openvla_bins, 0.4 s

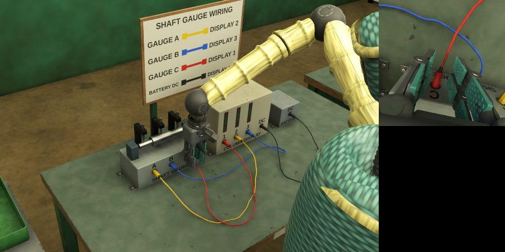R 18 113 1493, -4 81 58, -81 31 -50, 32. Base. Camera 1869, 2 -83 -56

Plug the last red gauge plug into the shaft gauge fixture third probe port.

130 103 78 128 128 128 142 128 128 128
